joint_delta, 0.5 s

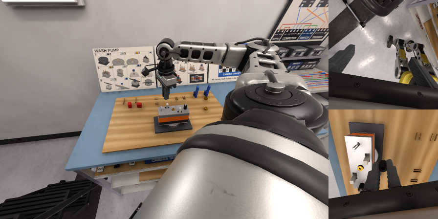R joints 77 85 -77 113 -91 91 -36, 360 -401 169, 0 -1 -100, 90 -44 1, 15. L joints 14 120 12 114 128 -101 27, 288 365 388, 0 0 -100, 0 -100 0, 110. Torso joints 445. Base. Head -51 45. Camera 91 -63 501, 45 -55 -70, -77 -63 0

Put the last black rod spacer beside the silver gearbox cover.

R512474527602525537491485
